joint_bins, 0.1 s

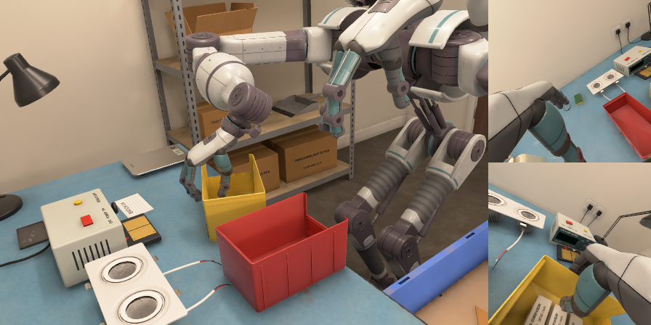R joints 130 26 -99 109 -127 95 -72, 758 8 96, 5 -2 -100, 91 -41 5, 41, tips 21 27 153, 30 88 155, 6 89 154. L joints 116 72 -41 106 78 -97 28, 681 462 405, 0 0 -100, -100 0 0, 119, tips 22 14 152, 30 -130 154, 6 -130 154. Torso joints 289. Camera 1117 874 604, -43 -80 -42, -85 51 -9

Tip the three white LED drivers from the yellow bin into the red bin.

126 127 127 128 126 127 130 88 128 128 128 128 128 128 128 128 128 128 128 128 128 128 128 128 255 128 128 128 128 128 128 128 128 128 128
